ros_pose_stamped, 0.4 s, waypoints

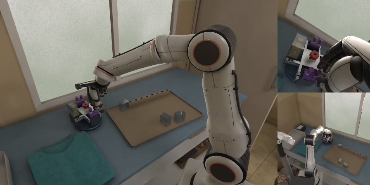R 698 -92 163, 6 -2 -100, 85 -52 6, 20, tips 21 46 177, 34 87 178, 9 88 178, -14 57 93, -30 56 84. Base. Camera 121 467 709, 42 -74 -52, -87 -50 1
pose: {position: {x: 0.6976, y: -0.0920, z: 0.1631}, orientation: {x: 0.872, y: 0.488, z: 0.021, w: 0.023}}
gripper: {position: 0.0200}
thumb: {thumb_x: 0.0214, thumb_y: 0.0460, thumb_z: 0.1767}
index: {index_x: 0.0336, index_y: 0.0869, index_z: 0.1783}
middle: {middle_x: 0.0093, middle_y: 0.0876, middle_z: 0.1780}
ring: {ring_x: -0.0141, ring_y: 0.0575, ring_z: 0.0934}
little: {little_x: -0.0301, little_y: 0.0556, little_z: 0.0845}
base: {forward: 0.0000, left: 0.0000, turn_left: 0.000}

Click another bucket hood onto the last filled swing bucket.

pose: {position: {x: 0.6300, y: -0.1434, z: 0.1864}, orientation: {x: 0.872, y: 0.488, z: 0.020, w: 0.022}}
gripper: {position: 0.0408}
thumb: {thumb_x: 0.0214, thumb_y: 0.0335, thumb_z: 0.1767}
index: {index_x: 0.0336, index_y: 0.0993, index_z: 0.1782}
middle: {middle_x: 0.0093, middle_y: 0.0991, middle_z: 0.1780}
ring: {ring_x: -0.0142, ring_y: 0.0566, ring_z: 0.0941}
little: {little_x: -0.0296, little_y: 0.0557, little_z: 0.0846}
base: {forward: 0.0005, left: 0.0001, turn_left: 0.000}
